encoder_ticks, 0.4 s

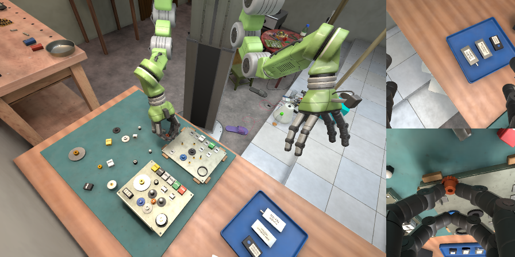R joints -19 -16 66 62 52 -112 -89, 516 27 911, 22 36 -91, -85 52 0, 8, tips 18 -12 147, 18 12 147, -18 7 144, -18 -6 144. L joints 31 -17 83 74 41 -124 135, 509 469 1120, 53 36 -77, 56 -83 0, 126, tips 18 74 147, 18 -74 147, -18 -74 147, -18 74 147. Torso joints 716. Base. Camera 886 219 1518, -58 -16 -80, -35 93 8
1827,1865,2802,2749,2641,770,1034,8,18,-12,147,18,12,147,-18,7,144,-18,-6,144,2406,1854,2990,2888,2517,639,3585,126,18,74,147,18,-74,147,-18,-74,147,-18,74,147,716,0,0,2048

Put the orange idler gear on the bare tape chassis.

1711,2034,2732,2629,2543,854,1137,0,18,-3,143,18,-2,141,-18,2,141,-18,-2,141,2406,1854,2991,2888,2518,639,3585,126,18,74,147,18,-74,147,-18,-74,147,-18,74,147,716,0,0,2048
